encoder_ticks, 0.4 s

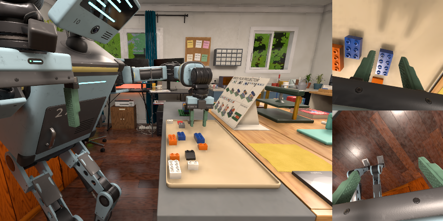R joints 150 65 -96 122 -68 101 -121, 404 -299 1002, -1 0 -100, 0 -100 0, 110. L joints 129 45 -97 97 94 -88 -11, 543 243 870, -1 0 -100, 89 45 -1, 45. Torso joints 334. Base. Camera 689 -438 1097, -39 89 -24, 91 41 1
3760,2787,961,3438,1269,3193,668,110,3510,2558,945,3155,3123,1052,1922,45,334,0,0,2048

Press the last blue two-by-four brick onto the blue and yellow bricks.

3758,2788,960,3439,1268,3191,667,110,3496,2493,936,3108,3118,1073,1940,45,335,0,0,2048
